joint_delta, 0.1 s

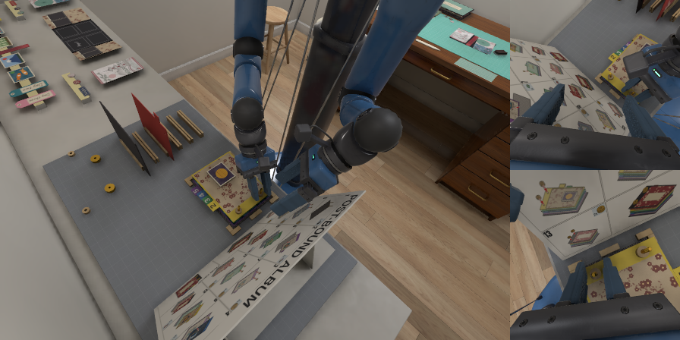R joints -48 6 97 13 -76 153, 371 182 64, 13 48 -87, 97 -26 0, 28. L joints 29 -15 140 34 -99 104, 399 255 198, 56 -32 -77, -76 -56 -32, 94. Torso joints 717. Base. Camera 651 391 670, -43 -37 -82, -74 67 8

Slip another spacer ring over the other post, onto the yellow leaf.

R499500500499500501499 B500500500
